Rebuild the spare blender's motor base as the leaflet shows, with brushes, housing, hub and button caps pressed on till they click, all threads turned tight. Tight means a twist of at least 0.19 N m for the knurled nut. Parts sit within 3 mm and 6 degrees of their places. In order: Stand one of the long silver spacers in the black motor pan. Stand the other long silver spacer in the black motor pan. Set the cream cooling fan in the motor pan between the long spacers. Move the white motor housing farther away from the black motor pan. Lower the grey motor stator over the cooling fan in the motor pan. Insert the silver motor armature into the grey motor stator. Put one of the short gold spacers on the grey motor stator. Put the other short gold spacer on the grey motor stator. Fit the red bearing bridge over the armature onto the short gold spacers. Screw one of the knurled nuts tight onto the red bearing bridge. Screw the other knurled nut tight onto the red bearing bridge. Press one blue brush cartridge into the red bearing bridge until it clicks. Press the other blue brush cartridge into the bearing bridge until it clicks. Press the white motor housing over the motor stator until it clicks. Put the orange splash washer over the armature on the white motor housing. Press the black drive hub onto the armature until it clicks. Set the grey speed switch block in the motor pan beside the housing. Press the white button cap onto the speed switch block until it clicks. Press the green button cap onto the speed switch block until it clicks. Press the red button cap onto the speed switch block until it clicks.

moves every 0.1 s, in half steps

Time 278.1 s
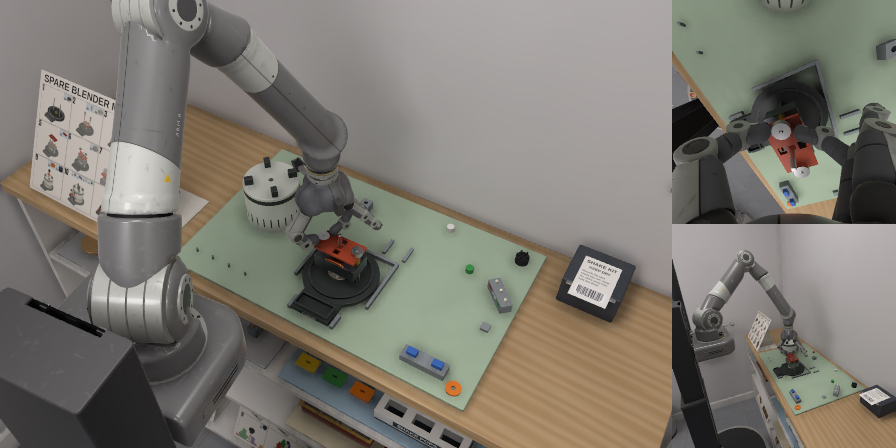C547 R489768493500600500584500553028t500471658i530609670m500522660r470609669e439620463

R497500499500394500500t500500501i500513490m500503500r500512490
R498500501500394500500t500502500r500509493
R498500501500394500500i500506495r500505496
R498500501500394500500i500505495
R497500499500396500500i500504496r500505496
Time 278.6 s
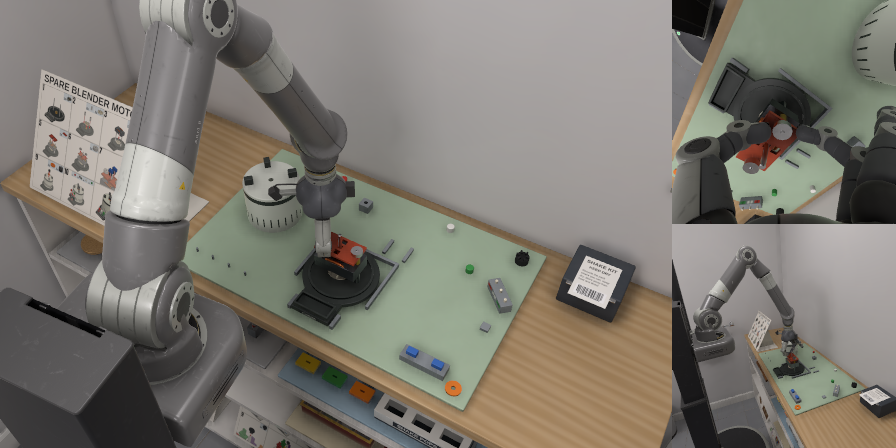C547 R488769493500600500488500599030t500472658i530621660m500525660r470623659e450616456

R500500500500404500500e530496483
R500500500500440500500i500503498
R500500500
Rr500502498
hold
